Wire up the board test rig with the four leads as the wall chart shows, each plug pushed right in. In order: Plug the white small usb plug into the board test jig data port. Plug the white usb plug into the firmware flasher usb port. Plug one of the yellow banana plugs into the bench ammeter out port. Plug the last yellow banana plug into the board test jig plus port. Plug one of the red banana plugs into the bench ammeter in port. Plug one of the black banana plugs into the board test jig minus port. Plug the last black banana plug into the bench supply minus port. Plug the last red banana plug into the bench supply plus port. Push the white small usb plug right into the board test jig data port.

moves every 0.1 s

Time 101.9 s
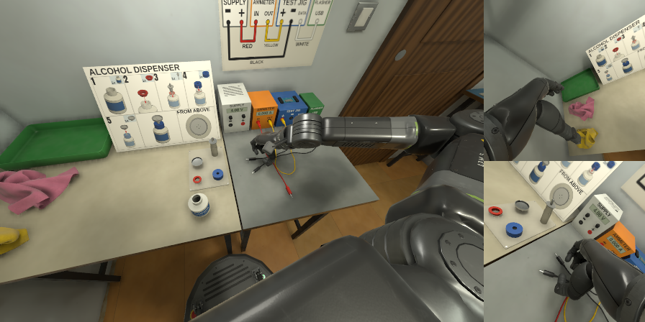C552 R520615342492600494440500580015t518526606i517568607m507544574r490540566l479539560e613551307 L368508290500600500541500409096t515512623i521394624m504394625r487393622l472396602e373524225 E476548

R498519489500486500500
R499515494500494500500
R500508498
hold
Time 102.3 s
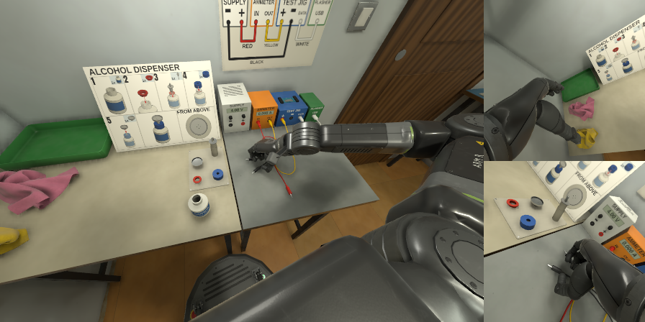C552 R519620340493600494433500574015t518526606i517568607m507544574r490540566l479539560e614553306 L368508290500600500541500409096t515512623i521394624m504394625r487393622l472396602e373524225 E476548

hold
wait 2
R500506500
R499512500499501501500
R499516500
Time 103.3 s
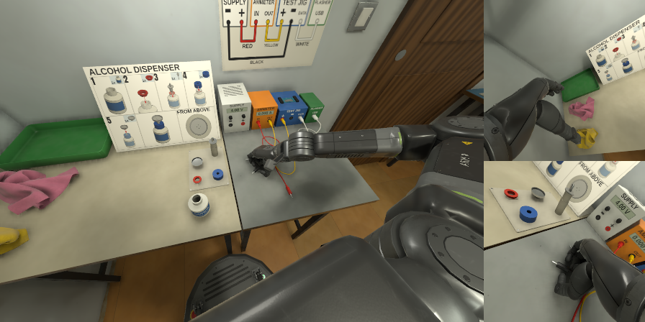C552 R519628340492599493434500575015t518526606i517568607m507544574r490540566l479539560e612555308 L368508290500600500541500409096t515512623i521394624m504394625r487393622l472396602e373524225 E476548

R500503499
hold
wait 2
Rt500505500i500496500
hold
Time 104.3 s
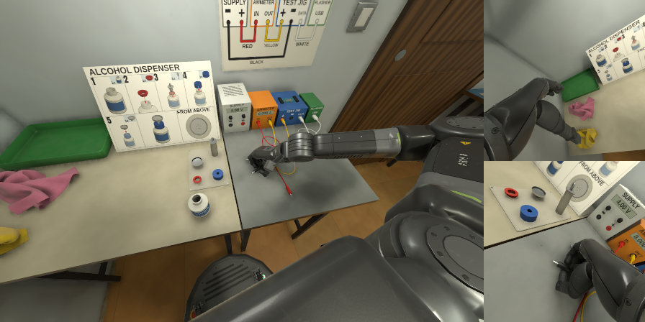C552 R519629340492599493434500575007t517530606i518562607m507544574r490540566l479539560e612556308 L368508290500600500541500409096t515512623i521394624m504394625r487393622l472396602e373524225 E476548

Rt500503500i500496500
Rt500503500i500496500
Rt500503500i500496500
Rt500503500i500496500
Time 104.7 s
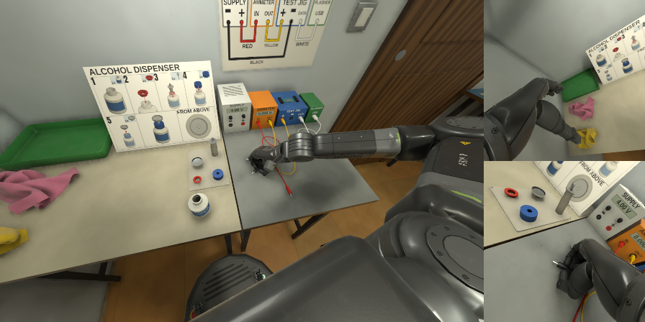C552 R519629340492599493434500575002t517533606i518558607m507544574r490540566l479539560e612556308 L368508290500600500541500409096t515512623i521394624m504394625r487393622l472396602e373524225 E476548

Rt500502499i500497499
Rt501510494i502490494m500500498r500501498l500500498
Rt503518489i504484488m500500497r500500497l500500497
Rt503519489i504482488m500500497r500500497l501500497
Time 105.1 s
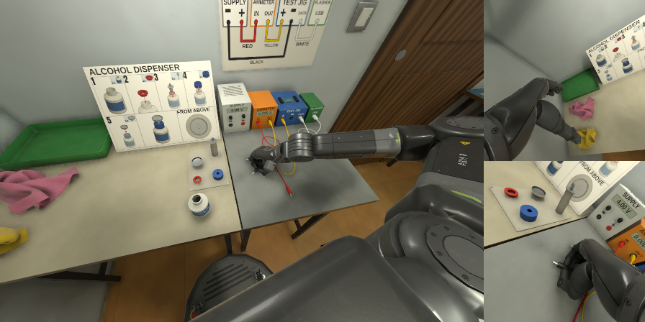C552 R519629340492599493434500575000t517536605i519556606m507544572r490540564l479539558e612556308 L368508290500600500541500409096t515512623i521394624m504394625r487393622l472396602e373524225 E476548

Rt503520489i504482488m500500497r500500497l501501497
R501495500m500500497r500500497
R502487501i504481488m500500497r500500497l500500498
R509474506500501500500m500500497r500500497l500500498
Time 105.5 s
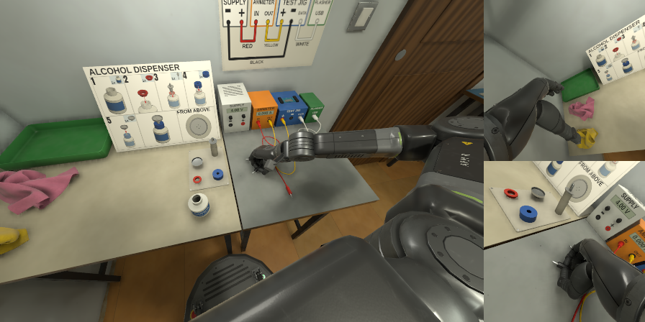C552 R519627340492599493434500575000t518537605i519556607m507544568r490540560l479540555e613555307 L368508290500600500541500409096t515512623i521394624m504394625r487393622l472396602e373524225 E476548

R521463514500504500500
R531462521499511499500i504481486m500500497r500501498l500501498
R534470524498521499500
R534481525497529498500m500500497r499501498l500501498
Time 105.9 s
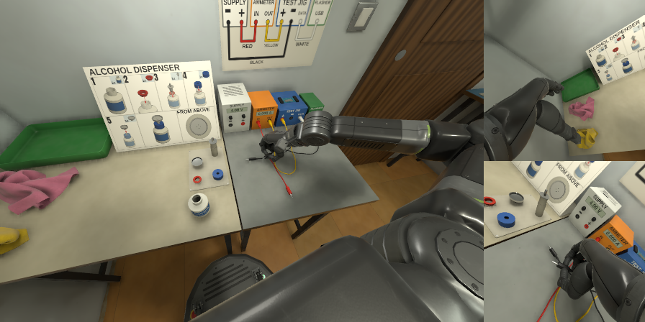C552 R529614347492599493445501584000t518536605i519556607m507544565r491541558l479540552e618552300 L369508290500600500541500409096t515512623i521394624m504394625r487393622l472396602e373524225 E476548

R534488525497532498500
R533491526497533498500
R533494525497533499500m500501499r500502499l500501499
R532496525497533499500
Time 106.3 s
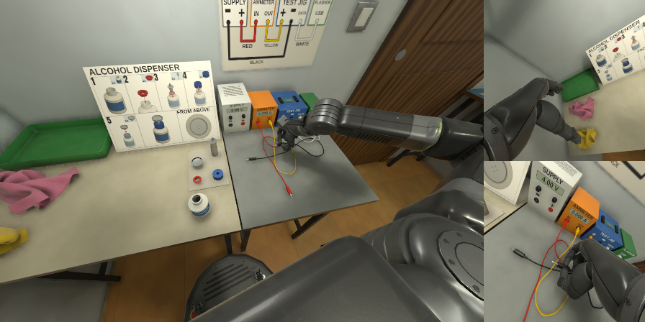C552 R542611357490599492486506599000t518536605i519556607m507544563r490542556l478541551e619551298 L369508290500600500541500409096t515512623i521394624m504394625r487393622l472396602e373524225 E476548

R532499525497532500500
R530500525497533500500e495496510
R529502524497533500500
R526502523497534500500
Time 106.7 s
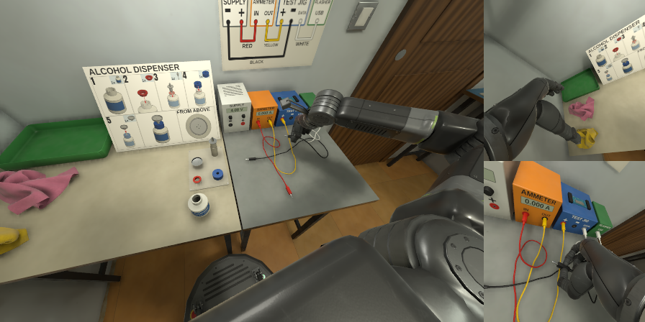C552 R554611367486599493530511595000t518536605i519556607m507545562r490543556l478542551e618550301 L368507290500600500541500409096t515512623i521394624m504394625r487393622l472396602e373524225 E476548

R523505521496533501500
R520506519497533501500
R518506517497533501500
R514506516498534502500
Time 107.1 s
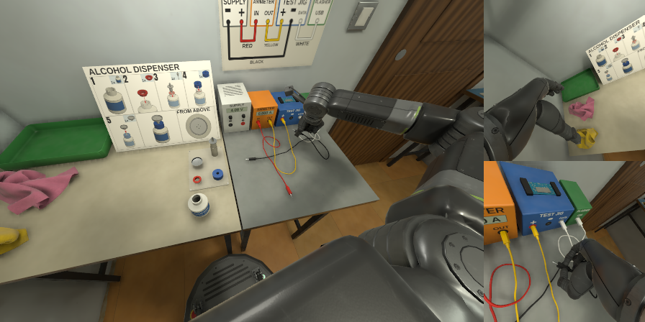C552 R562613375482598496569516571000t518536605i519556607m507545562r490543556l478542551e613550307 L369507290500600500541500409096t515512623i521394624m504394625r487393622l472396602e373524225 E476548

R511506514498534503500
R508507512498533503500e483499518
R506507510499532502500e482498517
R503507510499526502500
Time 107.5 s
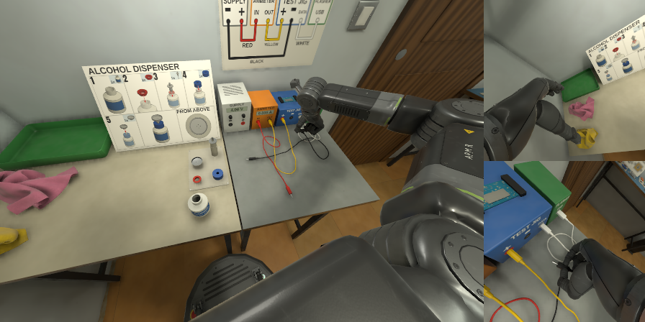C552 R565616381477597502592521534000t518536605i519556607m507545562r490543556l478542551e606550314 L369507290500600500541500409096t515512623i521394624m504394625r487393622l472396602e373524225 E476548

R501509509500518501500
R501508507500509501500
R500503503500503500500
hold
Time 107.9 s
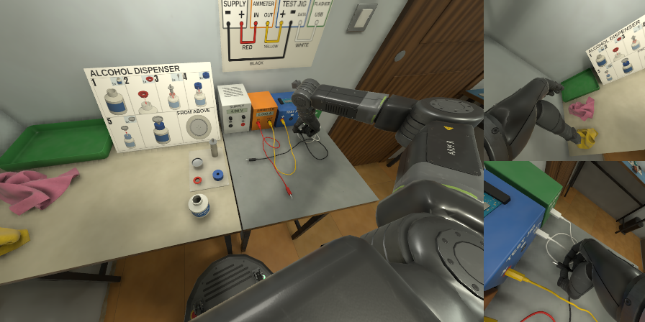C552 R566620384477597506596522517000t518536605i519556607m507545562r490543556l478542551e602552317 L368508290500600500541500409096t515512623i521394624m504394625r487393622l472396602e373524225 E476548

R500499499
hold
hold
hold
R498498507500501500500
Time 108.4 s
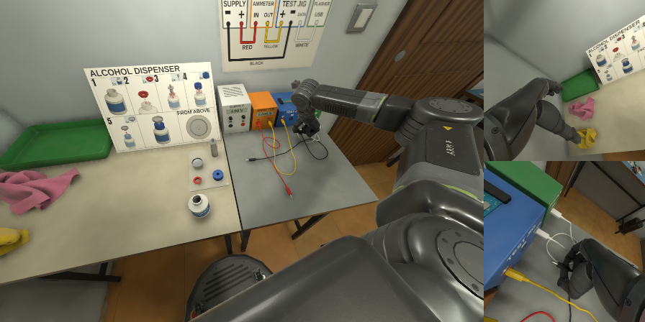C552 R566620384477597506596522518000t518536605i519556607m507545562r490543556l478542551e602552318 L368508290500600500541500409096t515512623i521394624m504394625r487393622l472396602e373524225 E476548

R495497515
R493497522500501500500
R493498524500501500500
R494498522
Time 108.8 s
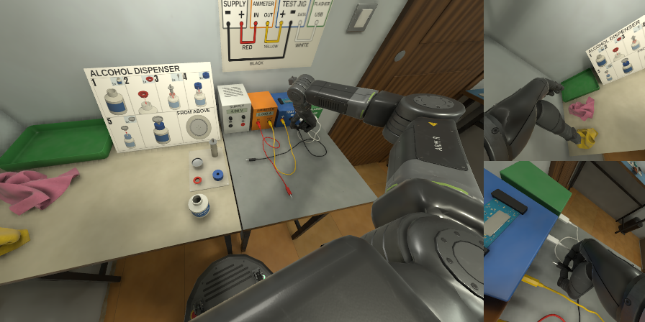C552 R563620392477597505596522516000t518536605i519556607m507545562r490543556l478542551e596553322 L368508290500600500541500409096t515512623i521394624m504394625r487393622l472396602e373524225 E476548

R496498518
R498498513
R499499509
R498499506
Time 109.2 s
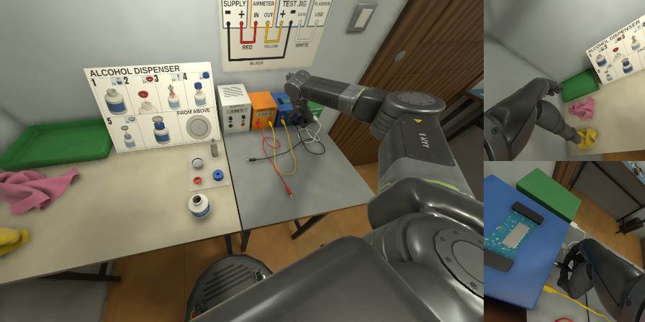C552 R562620398477597505596522516000t518536605i519556607m507545562r490543556l478542551e591553325 L368508290500600500541500409096t515512623i521394624m504394625r487393622l472396602e373524225 E476548

R499499504
R499499502
R500499502
hold
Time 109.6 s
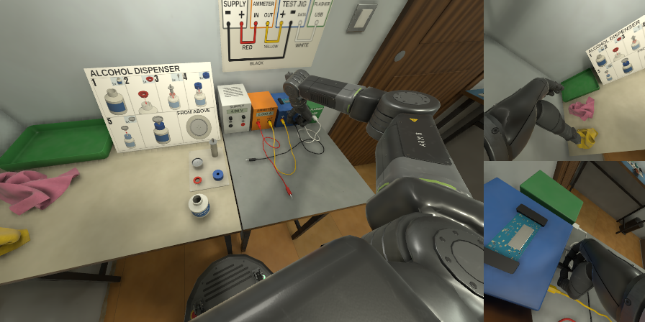C552 R562620399477597506596522516000t518536605i519556607m507545562r490543556l478542551e589553326 L368508290500600500541500409096t515512623i521394624m504394625r487393622l472396602e373524225 E476548

R500499501
hold
hold
hold
R499499502
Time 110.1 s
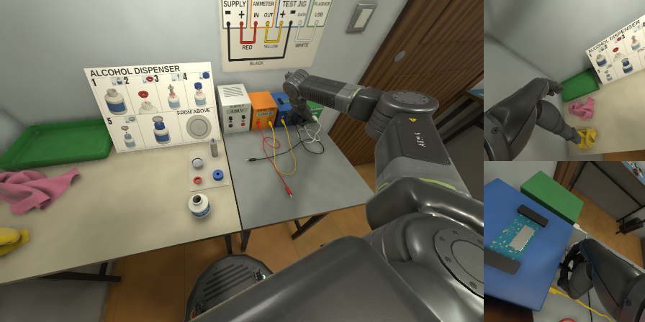C552 R562620400477597506596522516000t517536605i519556607m507545562r490543556l478542551e589553326 L368508290500600500541500409096t515512623i521394624m504394625r487393622l472396602e373524225 E476548

R498499504t503518489i504481485
R496500505
R496500505e493498505
R496500505e493498505
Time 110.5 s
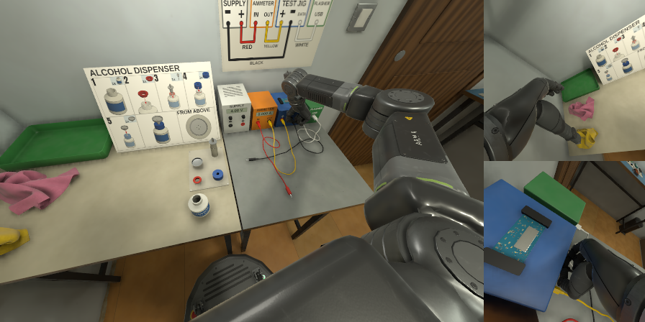C552 R561619401477597506596521516000t517537605i519556607m507545562r490543556l478542551e587553327 L368508290500600500541500409096t515512623i521394624m504394625r487393622l472396602e373524225 E476548

R497499507e493498504
R496498508
R496499508
R496500507
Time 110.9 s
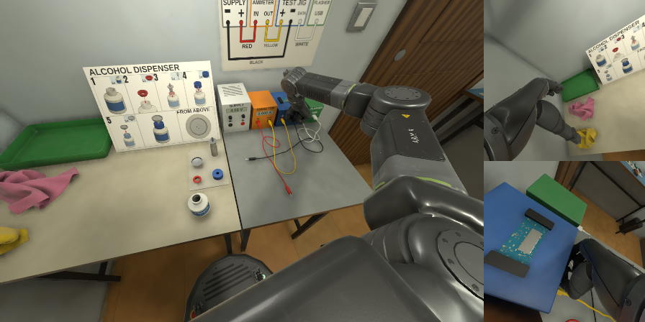C552 R560619403478597506596521515000t517537605i519556607m507545562r490543556l478542551e585552329 L369507290500600500541500409096t515512623i521394624m504394625r487393622l472396602e373524226 E476548

hold
hold
hold
R499499502
R500499499
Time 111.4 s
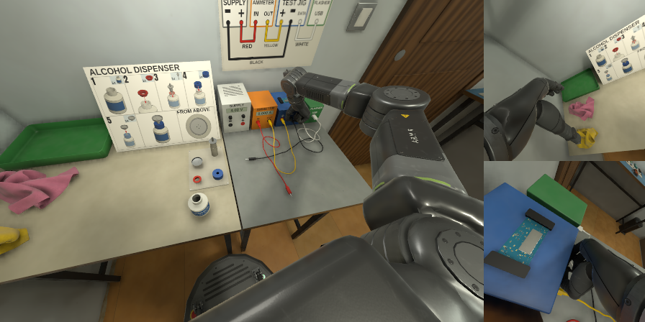C552 R561619403478597506596521515000t517537605i519556607m507545562r490543556l478542551e585552329 L368507290500600500541500409096t515512623i521394624m504394625r487393622l472396602e373524226 E476548

R501499498
R501498498
hold
hold
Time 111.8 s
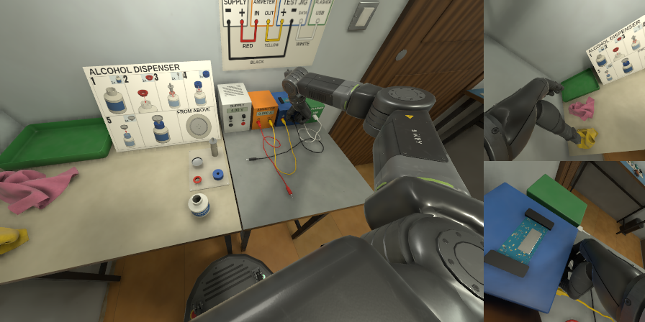C552 R561619402477597506596521516000t518537605i519556607m507545562r490543556l478542551e587552327 L368508290500600500541500409096t515512623i521394624m504394625r487393622l472396602e373524225 E476548

R500499498
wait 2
Rt502510495i502489493
Rt499500500i500499500
R501499499t500499500i500501500
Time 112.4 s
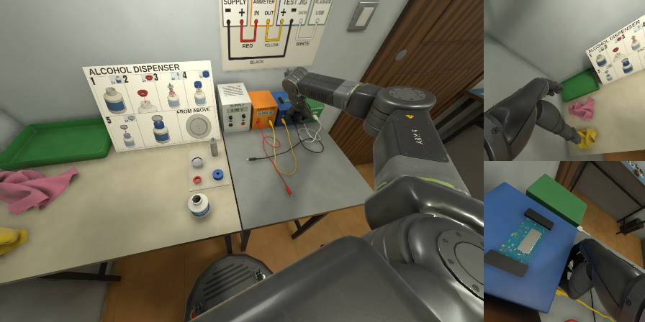C552 R561619401477597506596522516000t518536605i519556607m507545562r490543556l478542551e587552327 L369508290500600500541500409096t515512623i521394624m504394625r487393622l472396602e373524225 E476548

Rt500499500
Rt500498500i500502499
Rt500497499i500503499
Rt499492500i499510500m500499504r500499504l500499503
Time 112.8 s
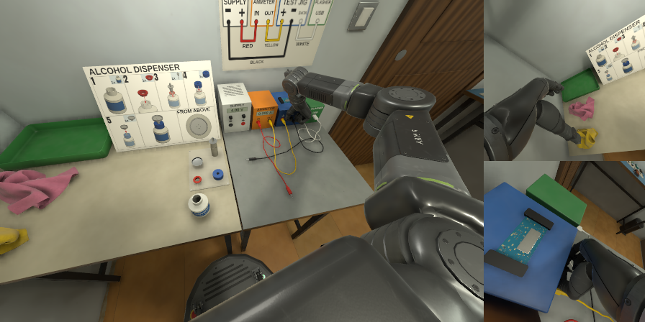C552 R561619402477597506596522516004t518533606i519558607m507545562r490543556l478542551e587552327 L369508290500600500541500409096t515512623i521394624m504394625r487393622l472396602e373524225 E476548

Ri498511500m500499506
Rt499497501i498511501m499500507r500498507l501498506
Ri499508501m499500506l500499503
R502500500i499506501m500500505r500500503
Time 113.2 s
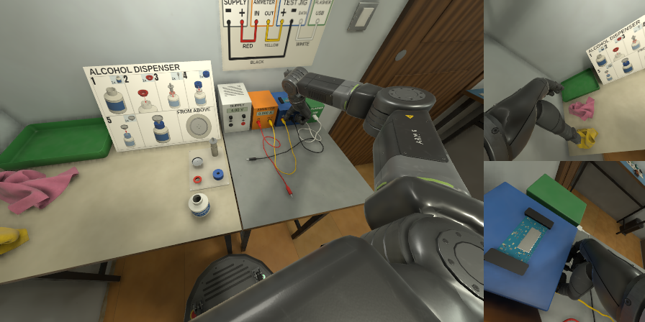C552 R561619401477597506596521516013t517527606i517567607m506544570r490540563l478540556e587552327 L369508290500600500541500409096t515512623i521394624m504394625r487393622l472396602e373524225 E476548

Ri499505501m500499504r500500502l500500502
R502496499m500500502r500500502
R503488496i499503502m500500501r500500502
R501481490500496500500i499501502l501500501
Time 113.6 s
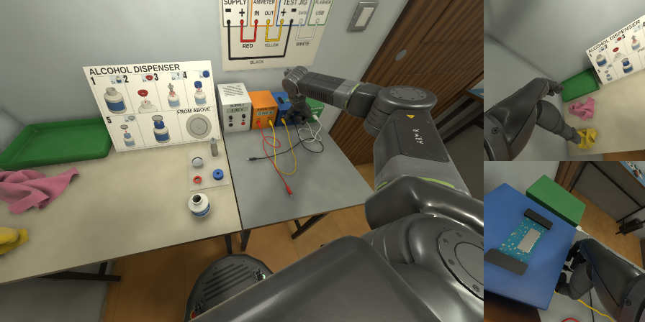C552 R561617401477597506596521516015t517527606i517571608m506544574r490541565l478540558e588551327 L369508290500600500541500409096t515512623i521394624m504394625r487393622l472396602e373524225 E476548

R497476482501487499500i500498501r500500501l501500501
R491477475501478498500t500498500i500498499
R487481473501472497500i500498499l500499501
R482488471502470496500i500499499
